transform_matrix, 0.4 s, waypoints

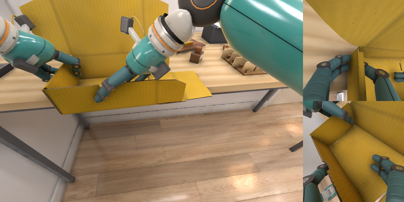R 439 36 836, 23 62 -75, 79 -57 -24, 94, tips 0 -60 145, 12 53 147, -12 49 145. L 523 168 833, 53 -27 -80, -4 -95 29, 5, tips 0 8 143, 12 -13 145, -12 -16 144. Base. Head -8 44. Camera 187 -11 1024, 72 -10 -69, -13 -99 0
right matrix: 0.577 0.785 0.225 0.439 0.538 -0.572 0.619 0.036 0.615 -0.236 -0.752 0.836; gripper: 0.094; thumb: 0.000 -0.060 0.145; index: 0.012 0.053 0.147; middle: -0.012 0.049 0.145
left matrix: 0.846 -0.040 0.531 0.523 0.124 -0.955 -0.270 0.168 0.518 0.294 -0.803 0.833; gripper: 0.005; thumb: 0.000 0.008 0.143; index: 0.012 -0.013 0.145; middle: -0.012 -0.016 0.144
base: 0.000 0.000 0.000
head: -0.133 0.767

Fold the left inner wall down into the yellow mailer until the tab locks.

right matrix: 0.580 0.800 0.153 0.437 0.560 -0.528 0.639 0.032 0.592 -0.285 -0.754 0.820; gripper: 0.091; thumb: 0.000 -0.053 0.146; middle: -0.012 0.054 0.147
left matrix: 0.848 -0.038 0.529 0.524 0.132 -0.951 -0.279 0.166 0.514 0.306 -0.801 0.833; gripper: 0.000; thumb: 0.000 -0.008 0.134; index: 0.012 0.002 0.140; middle: -0.012 -0.005 0.140
